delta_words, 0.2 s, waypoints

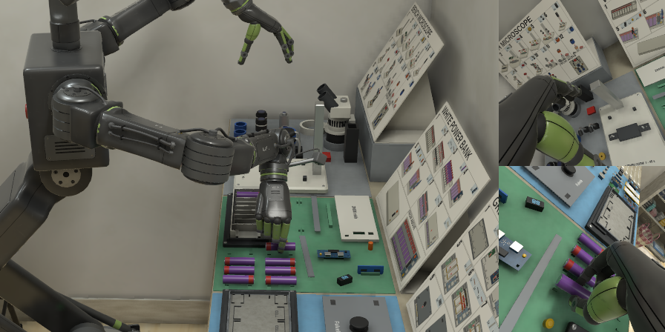R 73 929 1573, -1 100 0, 2 0 -100, 5, tips 15 32 124, 16 60 125, 7 44 66, -10 40 58, -21 40 53. L 43 626 1947, 0 100 0, -98 0 -17, 96, tips 15 12 123, 21 -106 124, 4 -106 125, -13 -107 122, -28 -104 102. Base. Camera 1743, 0 43 90, 100 -1 0

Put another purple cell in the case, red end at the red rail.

R left 4 up 19 away 4 tipaway 1 ccw 12 tipleft 1 close 5t501511497i502488496m500500498r500501498l500500499 L left 1 tipaway 0 B500500500
